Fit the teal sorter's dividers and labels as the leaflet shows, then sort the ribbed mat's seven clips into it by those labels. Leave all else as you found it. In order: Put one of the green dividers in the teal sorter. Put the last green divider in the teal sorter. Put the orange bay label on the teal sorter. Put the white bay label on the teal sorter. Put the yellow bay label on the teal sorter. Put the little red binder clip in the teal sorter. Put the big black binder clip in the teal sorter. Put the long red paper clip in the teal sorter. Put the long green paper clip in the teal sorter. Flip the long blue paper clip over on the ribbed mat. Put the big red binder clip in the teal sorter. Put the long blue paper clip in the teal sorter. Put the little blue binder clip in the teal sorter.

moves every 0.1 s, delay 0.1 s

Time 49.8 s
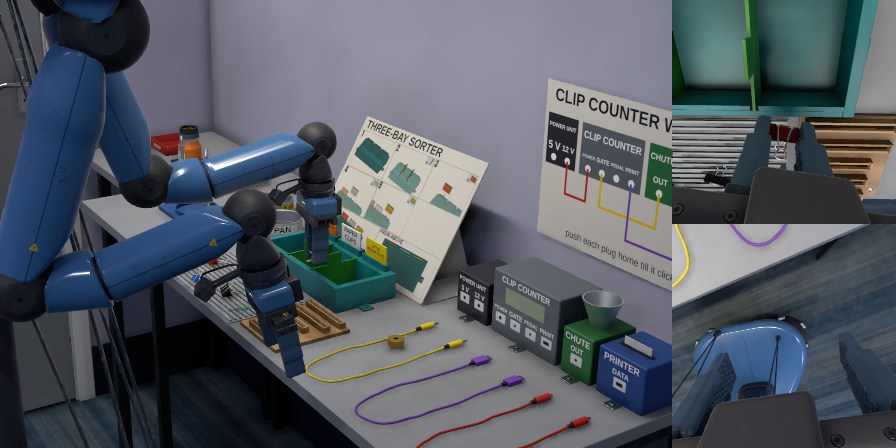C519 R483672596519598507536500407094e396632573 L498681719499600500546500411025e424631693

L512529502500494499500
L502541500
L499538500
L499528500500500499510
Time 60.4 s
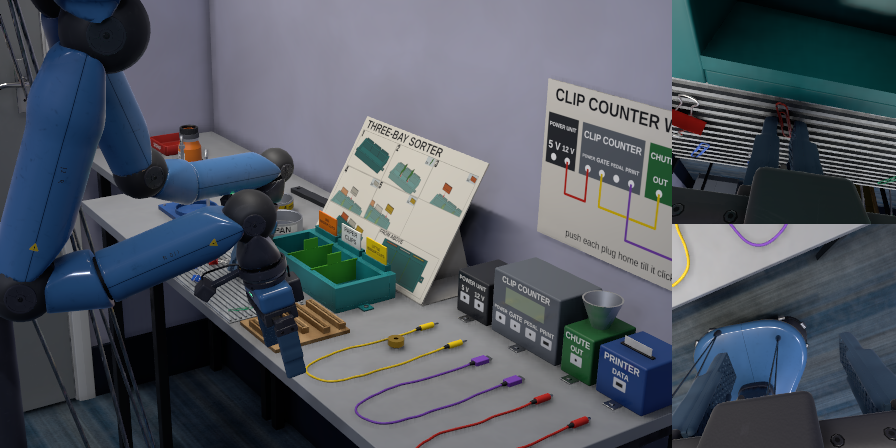C519 R483672596520598507536500407094e396632573 L450701743465591478554500416010e412633703

hold
hold
hold
L503481502504500493500
L505464503507500488500
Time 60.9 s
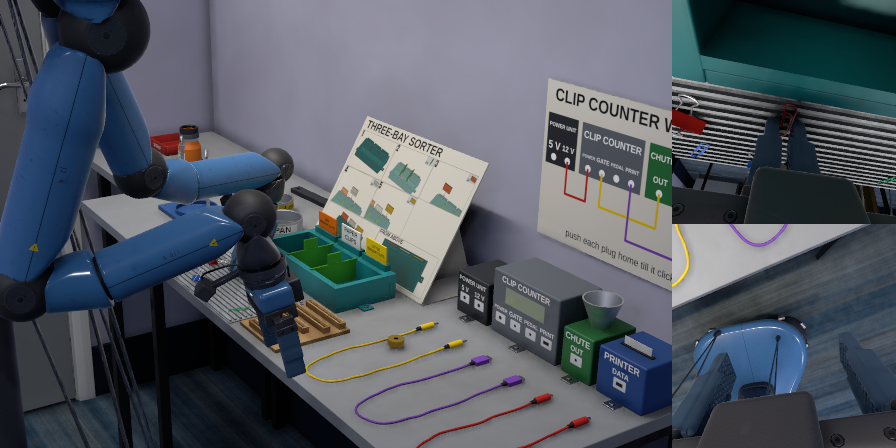C519 R483672596519598507536500407094e396632573 L450700744467592479554500416010e410634701

L503474501505500492500
L500492500502500497500
L500500500
hold
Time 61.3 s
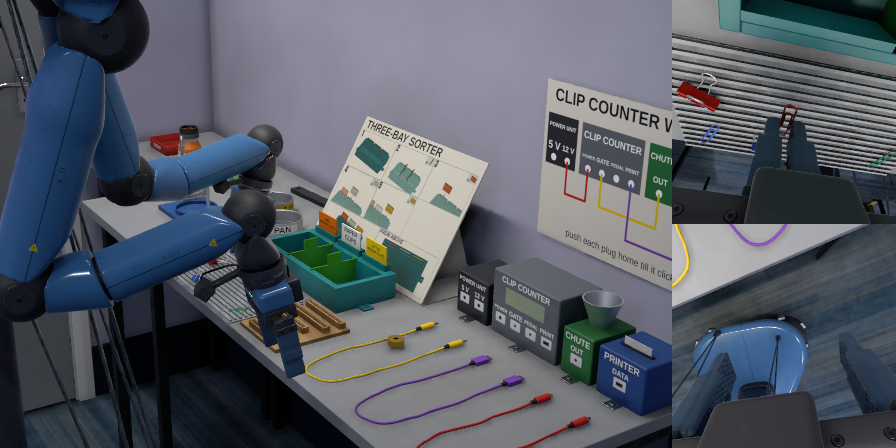C519 R482672596520598507536500407094e396632573 L451691744477596486554500416010e407635698

hold
hold
L517491496502500497500
L537482492504501494500
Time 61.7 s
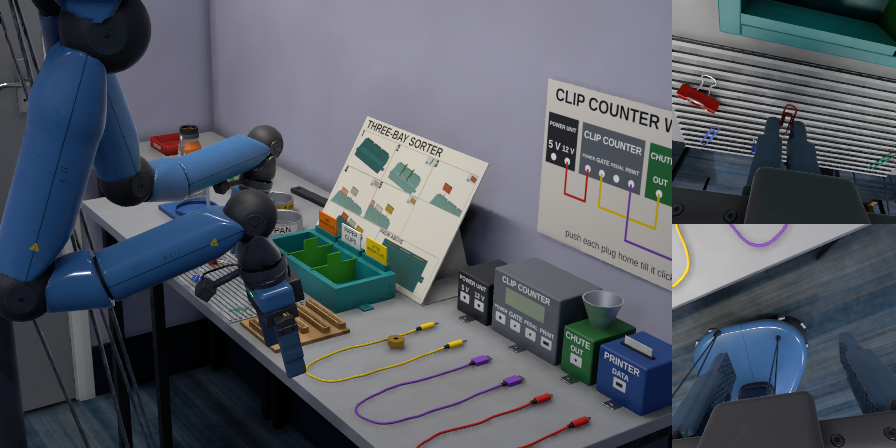C519 R483672597519598507536500407094e396632573 L452691744477596486554500416010e408635698

L550478489504501493500
L557479489504500493500
L559485489
L556493489499500500500
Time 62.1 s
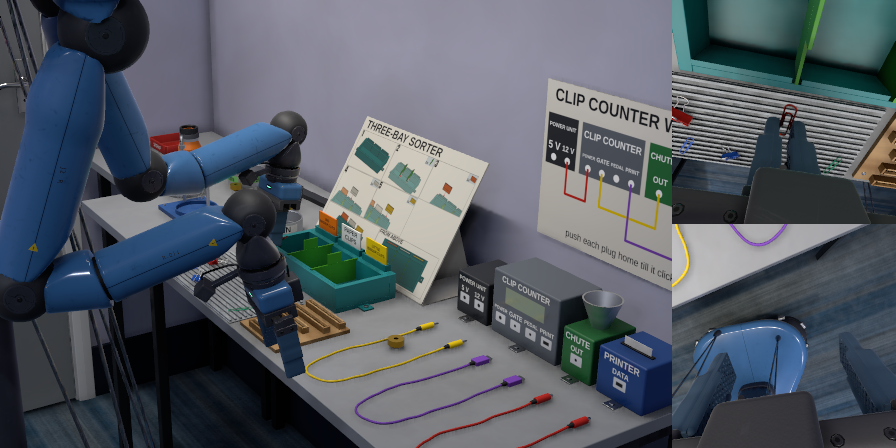C519 R483672596520598507536500407094e396632573 L475681739487599492553500415010e419632701

L543503492
L527513496499500501500
L512529498
L503540500
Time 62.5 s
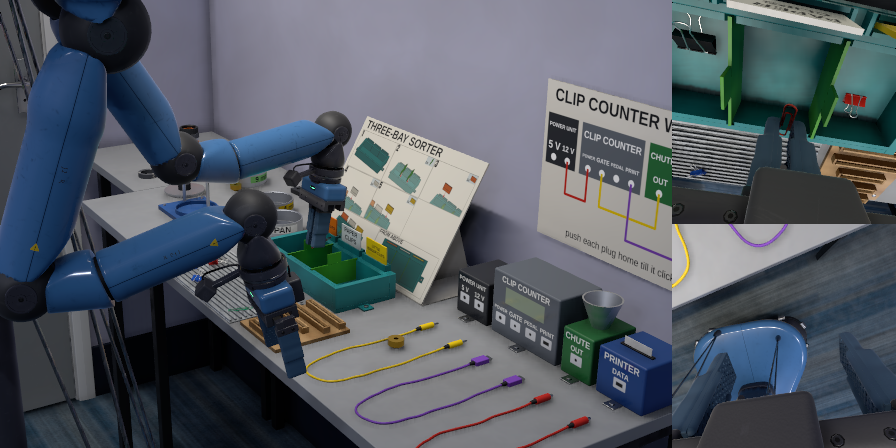C519 R483672596519598507536500407094e396632573 L492685737485598491553500415010e431626704

L499536500
L499526500500500499507
L499514500
hold
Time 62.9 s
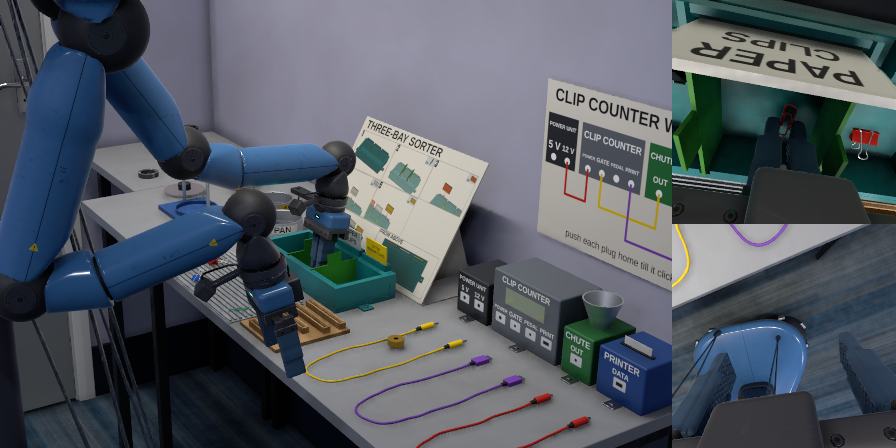C519 R483672597520598507536500407094e396632573 L492699736485598490553500415010e432625705

hold
hold
hold
L500488500
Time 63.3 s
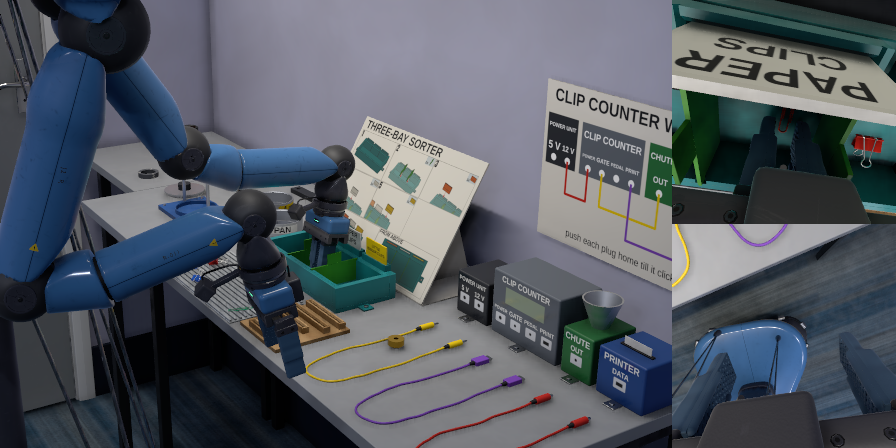C519 R483672596520598507536500407094e396632573 L492699736485598491553500415017e432625705

L500475500
L500465500
L499462499
L494470495500500501500
